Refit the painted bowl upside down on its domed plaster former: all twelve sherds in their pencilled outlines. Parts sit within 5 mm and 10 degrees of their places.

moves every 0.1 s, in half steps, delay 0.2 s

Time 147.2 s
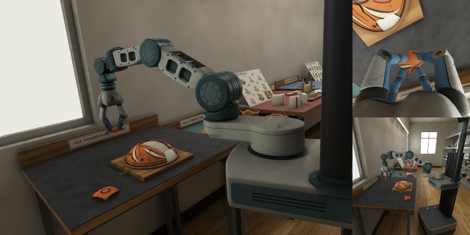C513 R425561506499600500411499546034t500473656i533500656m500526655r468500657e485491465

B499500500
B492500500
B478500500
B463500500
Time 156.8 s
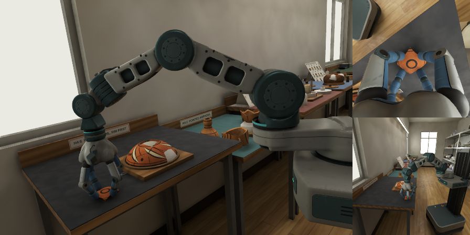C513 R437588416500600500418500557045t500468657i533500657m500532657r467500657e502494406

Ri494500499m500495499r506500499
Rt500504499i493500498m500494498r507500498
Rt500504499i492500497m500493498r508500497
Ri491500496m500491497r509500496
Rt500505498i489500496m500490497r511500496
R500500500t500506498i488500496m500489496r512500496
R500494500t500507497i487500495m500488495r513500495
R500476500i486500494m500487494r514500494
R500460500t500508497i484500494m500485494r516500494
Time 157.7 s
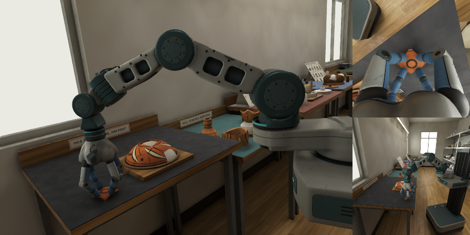C513 R437588416500600500418500557038t500472656i530500656m500529656r470500656e502493406

R500456500t500509496i483500493m500484493r517500493
R500464500
R500478500t500511496i481500492m500482492r519500492
hold
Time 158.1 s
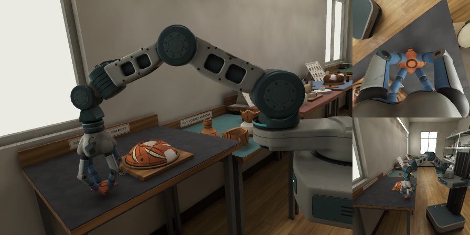C513 R436580416500600500418500557038t500472656i530500656m500529656r470500656e504490406

hold
hold
hold
R506494513500490498500
R515488528498478500500
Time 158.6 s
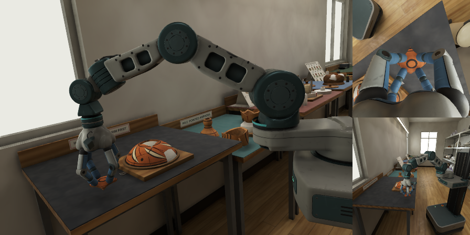C513 R437578416500600500418500557038t500472656i530500656m500529656r470500656e504490406

R526480552498460500500
R538472569500444500500
R544466580500434502500
R548464587498430502500
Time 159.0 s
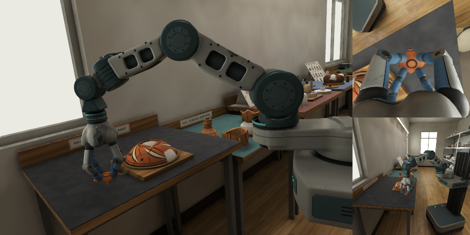C513 R440575424501600499407501537038t500472656i530500656m500529656r470500656e508486412

R547464591498428500500
R547464591500428500500
R547464589500428500500
R549464589500428500500
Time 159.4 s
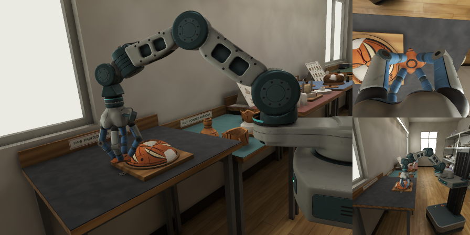C513 R450567443500600498401500486038t500472656i530500656m500529656r470500656e517480424

R547464589500428502500
R546466586500430502500
R539478575500438502500
R531496558500450500500
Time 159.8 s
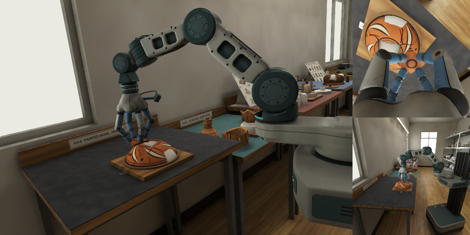C513 R461560462500600498422498437038t500472656i530500656m500529656r470500656e526478435

R520520537500470500500
R510534517502486500500
R503534504
R500524500
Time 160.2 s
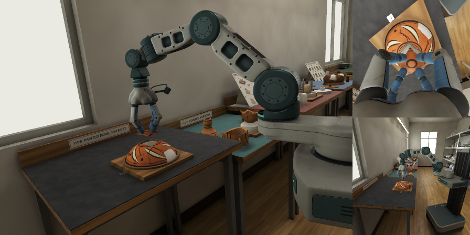C513 R466562474499600498446498416038t500472656i530500656m500529656r470500656e528479440

R498510500500500500500
R500502500
hold
hold
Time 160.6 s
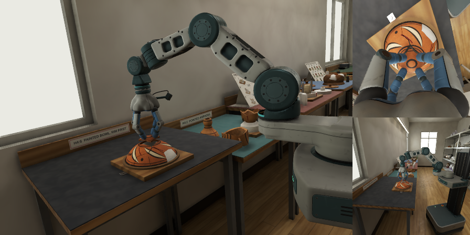C513 R466565474500600498447498415038t500472656i530500656m500529656r470500656e527480441

R500506500
R500512500
R500516500500500502500
R500516500
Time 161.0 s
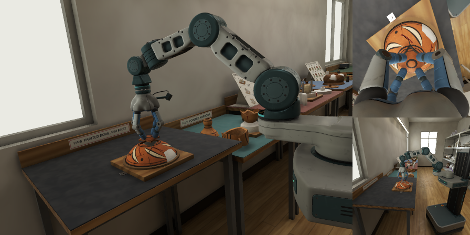C513 R466566474500600498447498415038t500472656i530500656m500529656r470500656e527480441

R500514500
R500510498
hold
hold
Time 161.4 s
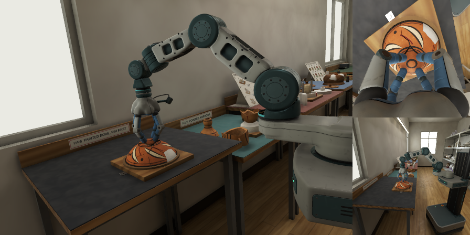C513 R466569474499600498447498415038t500472656i530500656m500529656r470500656e527481441

R500500500
hold
hold
hold
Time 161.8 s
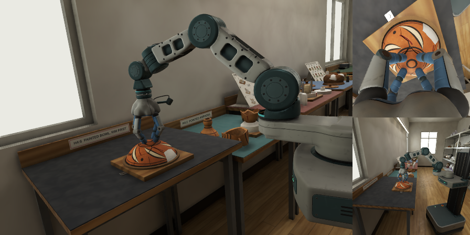C513 R466569473499600498447498415038t500472656i530500656m500529656r470500656e527481441

Rt500507497i485500494m500486494r515500494
R500498500t500494500i500500499m500501499r500500499
R500496500t500479501i518500501m500519501r482500501
R500494500t500474502i524500501m500526502r475500501
R500486500i523500501m500524502r476500501
R502476500i513500501r487500501
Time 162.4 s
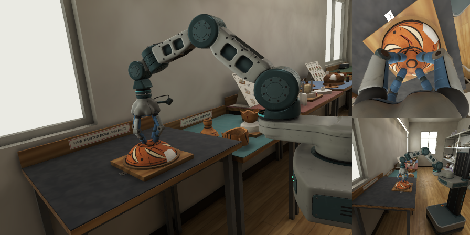C513 R466569473499600498447498415067t500455657i542500657m500541657r459500657e527480441

R506462497501502504500m500505500r495500500
R513450492507502511500
R531450480515500524500e584436470
R546456468524500535500e626424459
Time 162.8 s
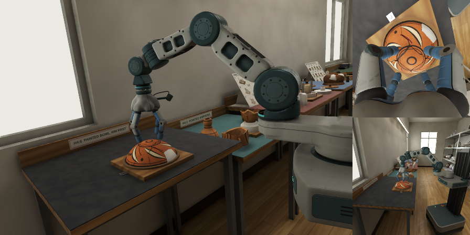C513 R467563473496600499446497416089t500446658i554500658m500554657r446500658e532475439

R563462462530502546500e657428451
R572470455536502553500e673446453
R573476453536502553500e662468464
R566480458530500548500e630484476
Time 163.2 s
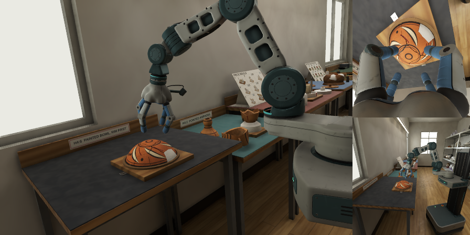C513 R477553467468593519446498416089t500446658i555500658m500554657r446500657e563461429

R555486463527500542500e596494492
R544488469524500535500e562498508
R535488476519500529500e533500512
R525492481514498520500e514502504
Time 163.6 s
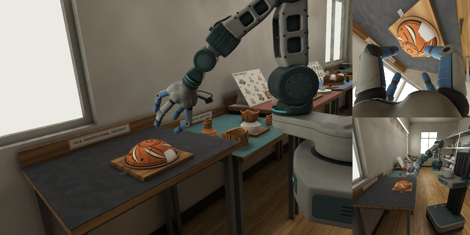C513 R491548458437567540446498416089t500446658i555500658m500554657r446500657e586459428

R512498485507498509500
hold
R496502498500500500500
hold
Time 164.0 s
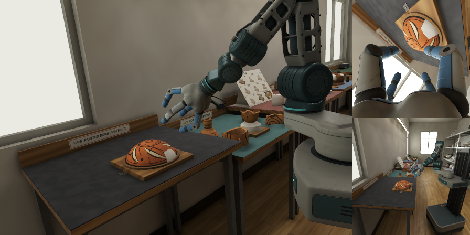C513 R494546456430558543446498416089t500446658i555500658m500554657r446500657e588459428

R500500498
hold
hold
hold
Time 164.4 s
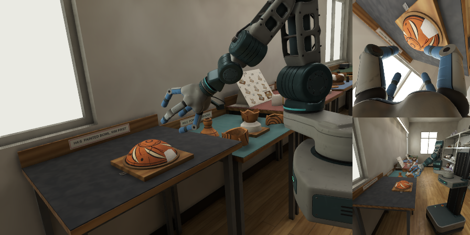C513 R494546456430557543446498416089t500446658i555500658m500554657r446500657e588459428

hold
hold
hold
hold
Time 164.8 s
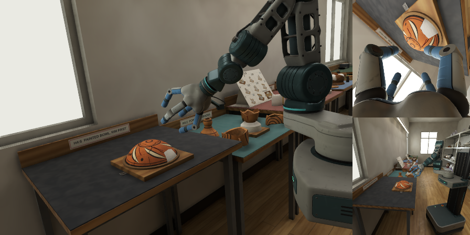C513 R494546456431558543446498416089t500446658i555500658m500554657r446500657e588459428

hold
hold
hold
hold
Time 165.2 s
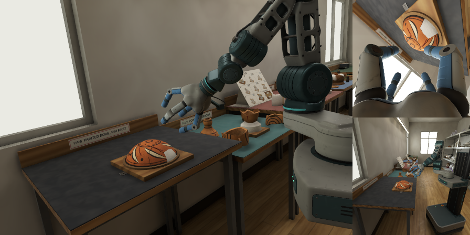C513 R494546456431558543446498416089t500446658i555500658m500554657r446500657e588459428

done
